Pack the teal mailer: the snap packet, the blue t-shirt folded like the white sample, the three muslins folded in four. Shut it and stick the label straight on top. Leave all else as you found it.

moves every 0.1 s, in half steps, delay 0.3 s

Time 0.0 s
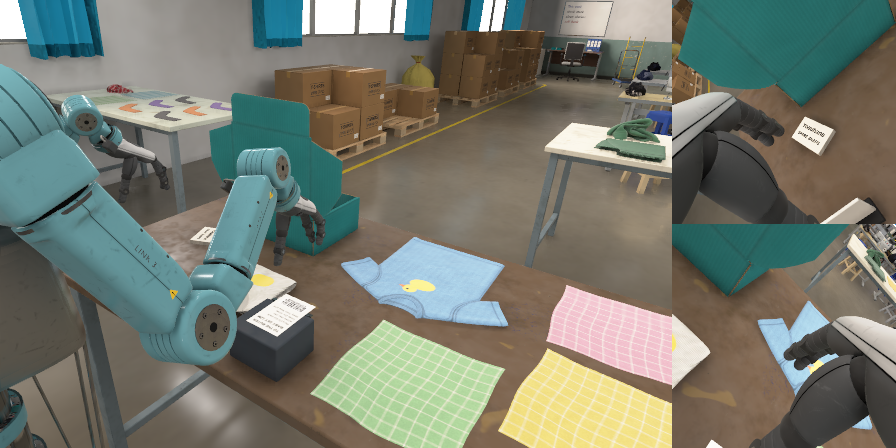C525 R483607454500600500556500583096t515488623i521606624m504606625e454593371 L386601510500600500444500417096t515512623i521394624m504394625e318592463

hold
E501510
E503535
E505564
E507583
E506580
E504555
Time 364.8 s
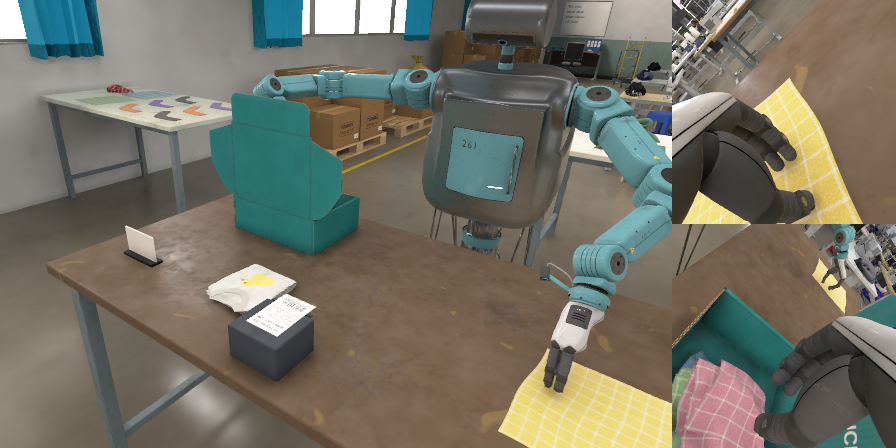C525 R470601574494600494572500431030t515524624i521569625m504569625e498553645 L602646410494599492556510582032t516477624i521430625m504430625e674580476

L477502559
L473502567
L471502568
L471502568t501502500
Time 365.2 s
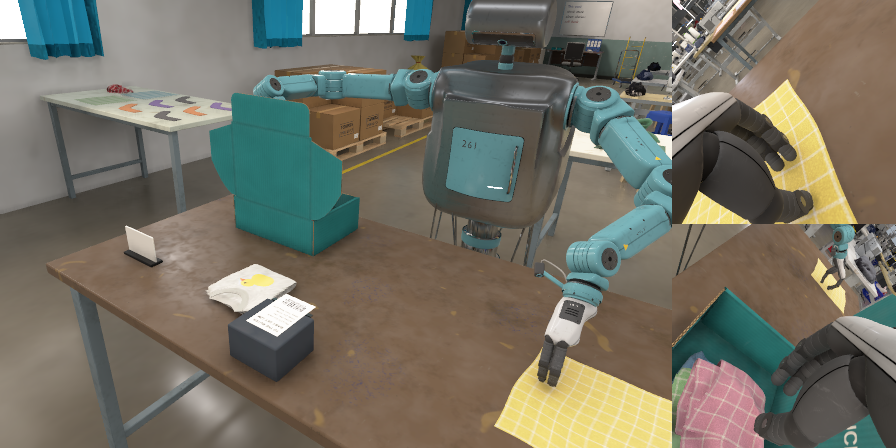C525 R470601574494600494572500431030t515524624i521569625m504569625e498553645 L600646415494599491556510582031t514476624i521430625m504430625e676581477

L471502568
L471502568t502503500e493512504
L471502568e491512504
L471502568e487514506
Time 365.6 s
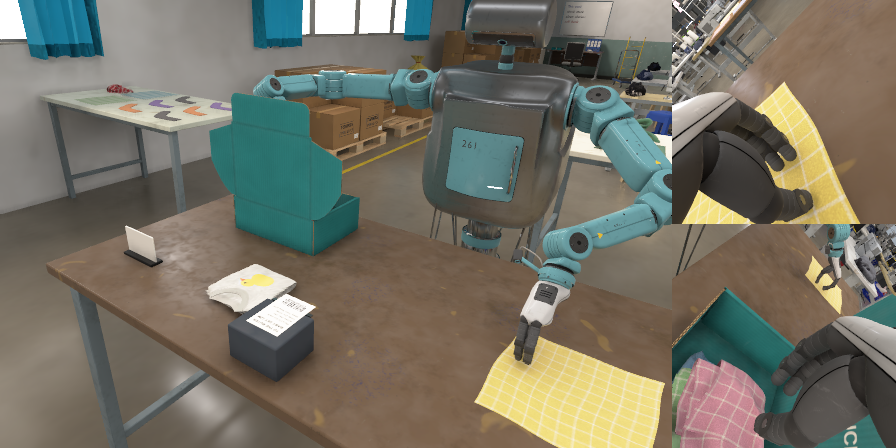C525 R470601574494600494572500431030t515524624i521569625m504569625e498553645 L594646429494599491556510582030t514475625i521430625m504430625e678584479

L471502568e486518507
L471502568e481518508
L471502568500500500500
L473502567
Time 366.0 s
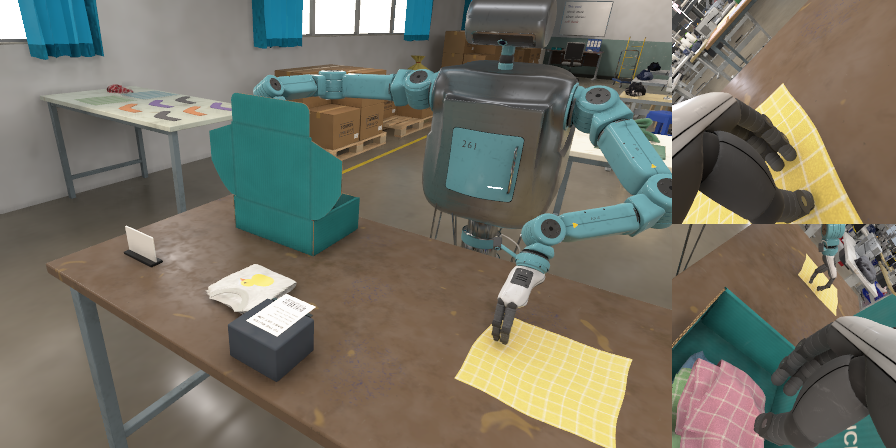C525 R470601574494600494572500431030t515524624i521569625m504569625e498553645 L588646443494599491556510582031t515477624i521430625m504430625e676587480

L473502567
L471502568
L470502566
L472502565e465518512
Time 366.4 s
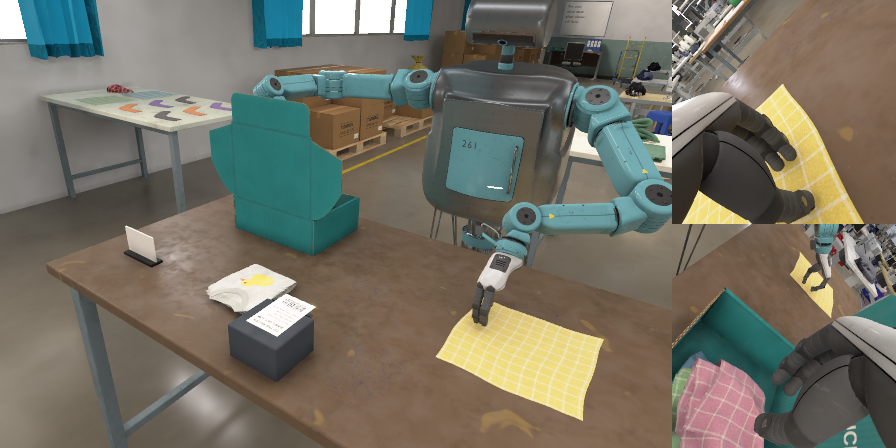C525 R470601574494600494572500431030t515524624i521569625m504569625e498553645 L582646458494599491555511583032t516477624i521430625m504430625e672591482

L473502567t500501500e465516512
L473502567
L471502568
L471502568
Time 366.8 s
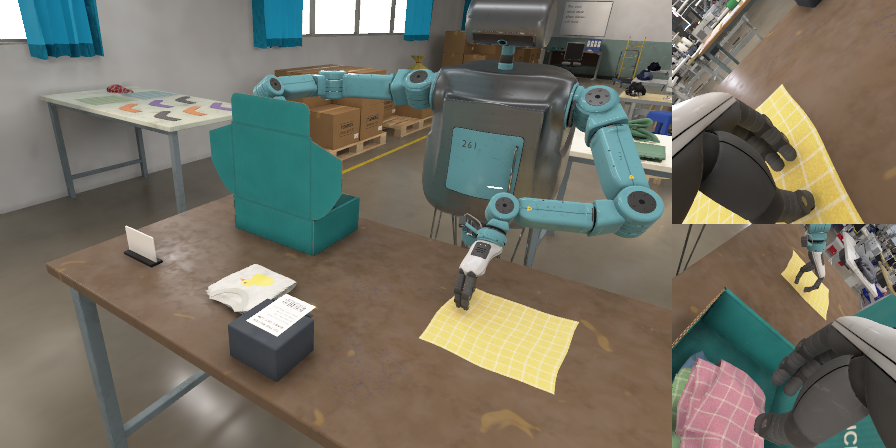C525 R470601574494600494572500431030t515524624i521569625m504569625e498553645 L576646472494599491555511583032t516477624i521430625m504430625e666596485

L473502567
L473502567
L473502567e455514526
L472502565e453512527
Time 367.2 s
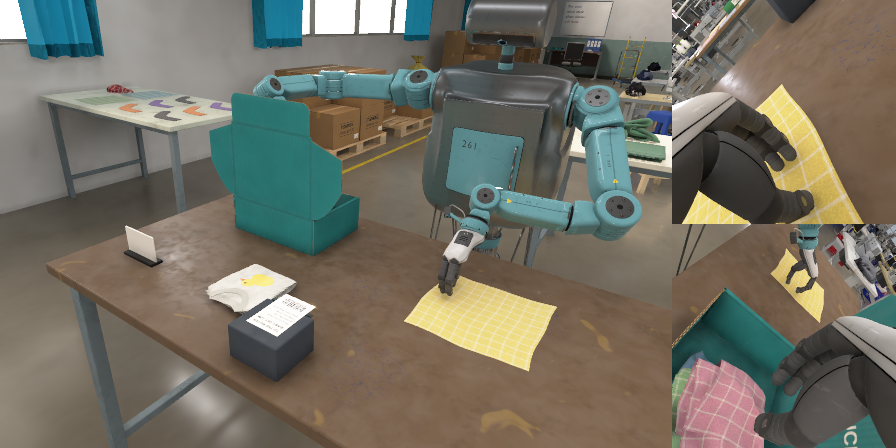C525 R470601574494600494572500431030t515524624i521569625m504569625e498553645 L570646486494599491556511583031t515477624i521430625m504430625e658600489

L472502565t501502501e454514531
L473502567e453514534
L473502564
L477502552
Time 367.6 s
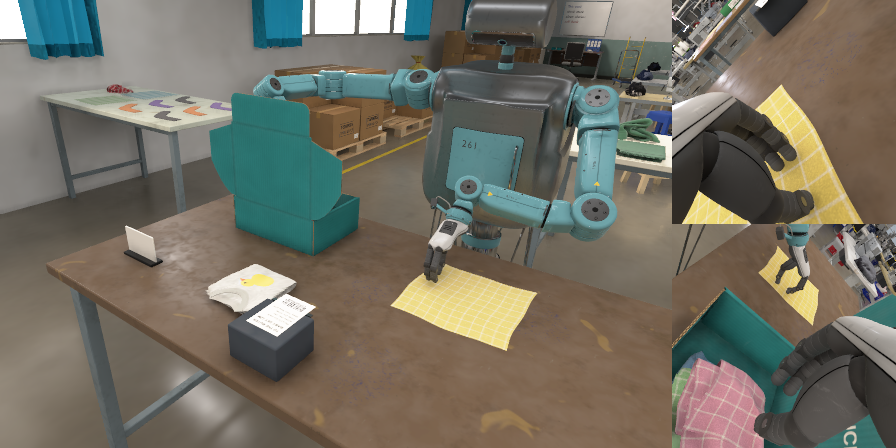C525 R470601574494600494572500431030t515524624i521569625m504569625e498553645 L565646500494599491556510583031t515477624i521430625m504430625e648604494

L484504537
L492504520
hold
Lt501503500
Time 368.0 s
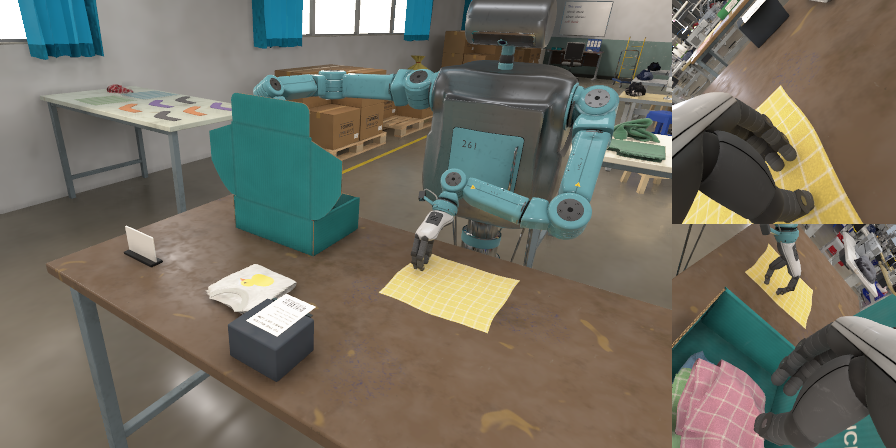C525 R470601574494600494572500431030t515524624i521569625m504569625e498553645 L559646513494599491556510582031t515477625i521430625m504430625e640606501

hold
R503498498500502500500t500497500i500503500m500503500 L502500499t501505500i500497500m500498500
R515488487502510496500t500492500i500508500m500508500 L503488498502500499500t501512500i500491500m500492500
R529478478506518494500t500486500i500514500m500513500 L504474495505500497500t501518499i500486500m500487500
R537472473507522493500t500488500i500512500m500512500 L503466493505500497500t500511500m500488500
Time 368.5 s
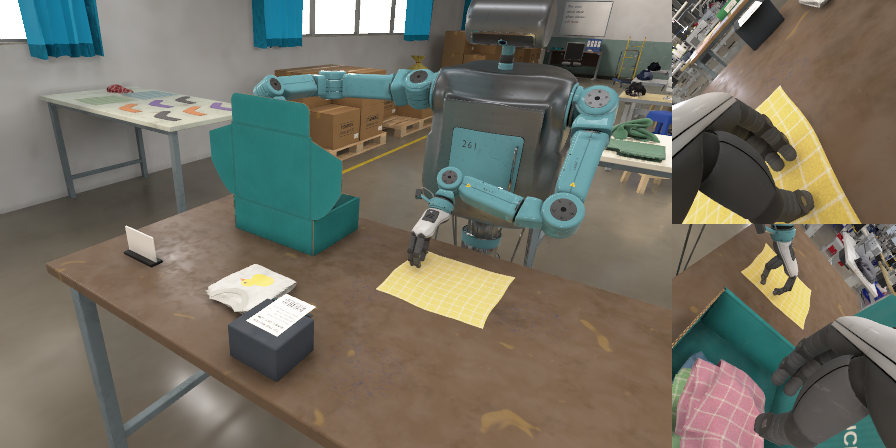C525 R470601574494600494572500431030t515524624i521569625m504569625e498553645 L558646516494599491556510582031t515477624i521430625m504430625e638607503

R540472470508524490500t500492500 L506468491505500497500t499504500m500493500
R550484464504526492500 L521474474505500497500
R561498459501528497500 L536484456e536486464
R569506456500528500500 L543490446503500498500
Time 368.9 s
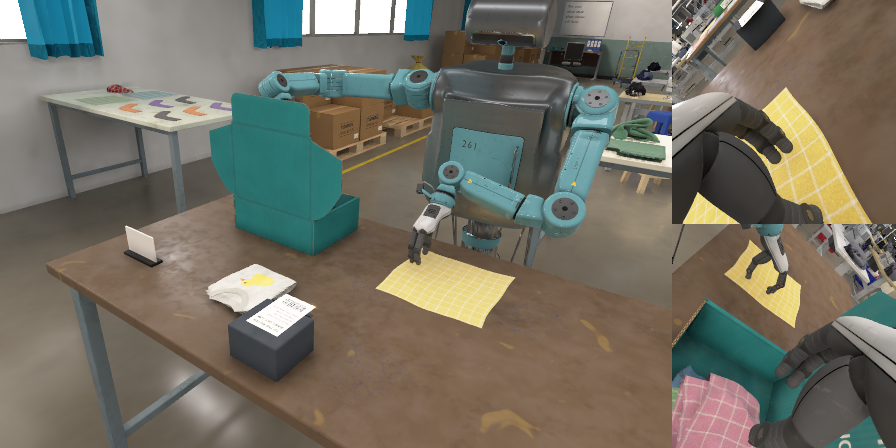C525 R475597571497600498564500423053t515513625i521581625m504581625e498552646 L559641515496600494556507583058t516492624i521418625m504418625e637606502

R569506456500528500500 L545490445503500498500
R568506454500528500500 L543490446503500498500
R568506454499528498500 L545490448503500498500
R568506454499528498500 L545490448
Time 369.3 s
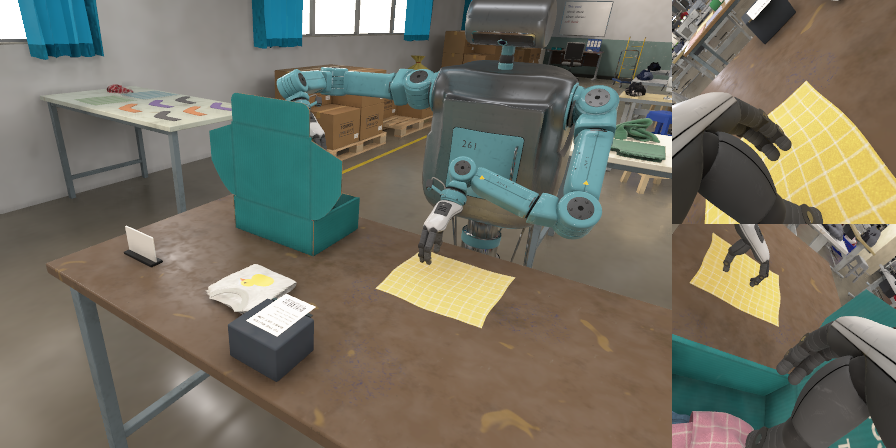C525 R488595562500600500547500412059t515510625i521584625m504584625e499551648 L565637508498600497556504583060t515491624i521416625m504416625e644603495

R568508454499528498500 L542490448503498498500e551478472
R565518449500530500500e483520464 L539494454
R562528446500532500500e480526446 L535498459
R561532444500532500500e480538434 L533502463
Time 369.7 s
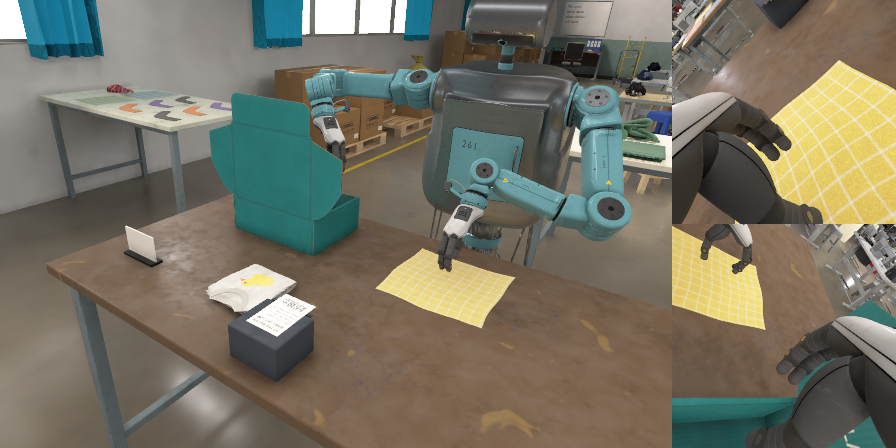C525 R502597552500600500528500404059t515510625i521584625m504584625e498553646 L575635497499600499556501583060t515491624i521416625m504416625e656601489

R561536444499532498500e484550424 L531500464
R561536444499530498500 L532500466
R561534444498530501500 L532500466
R561536444498532501500 L531502464
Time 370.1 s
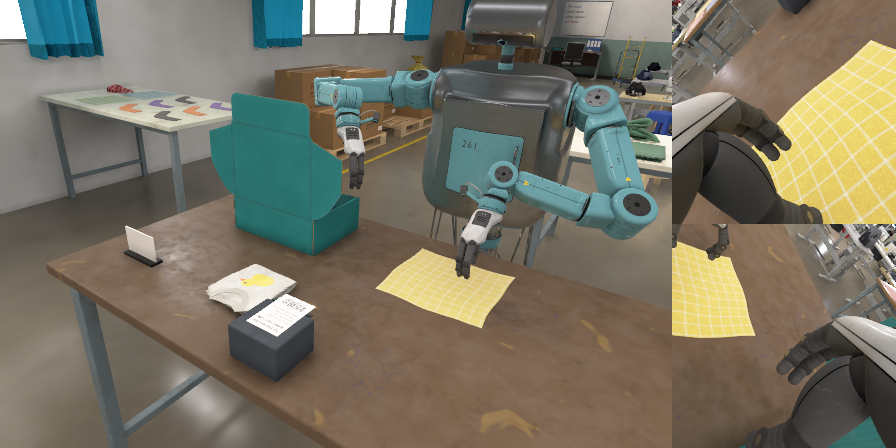C525 R516602541500600501507501400059t515510625i521584625m504584625e494559635 L583634487500600500555500583060t515491624i521416625m504416625e666597485

R556532447500530500500 L530500465
R536520468500518500500 L519500478
L507500493
hold
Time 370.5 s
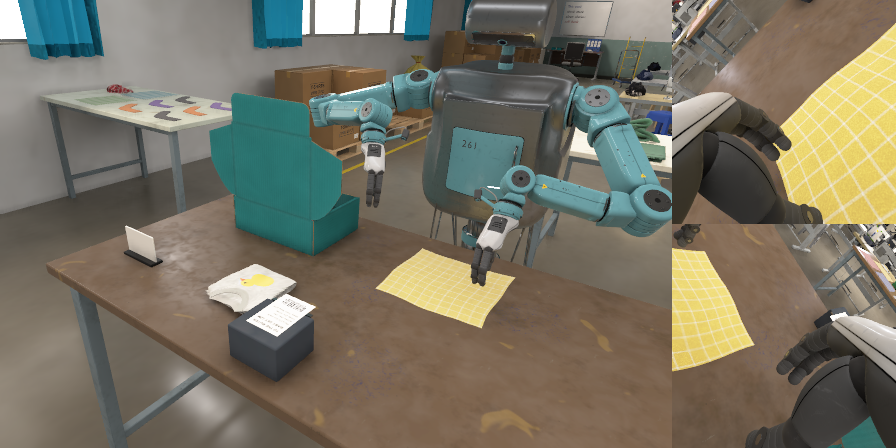C525 R529609529500600500484500401059t515510625i521584625m504584625e493571615 L589634480500600500555500583060t515491624i521416625m504416625e675594484

R498500501
R502504496500502500500
R517524482500512500500 L498504501500502500500
R531546467500520500500 L495510503497502499500
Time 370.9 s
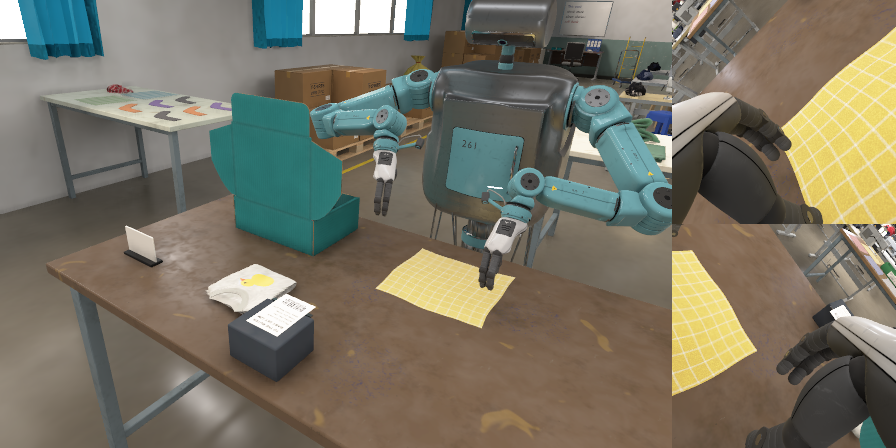C525 R534612525500600500476500403059t515510625i521584625m504584625e495576607 L592634477500600500555500583060t515491624i521416625m504416625e678593484

R538558460498524501500 L495512503
R540560459498524501500 L495512503
R540558459498524501500 L495510503498502501500
R540558459498524501500 L495512503
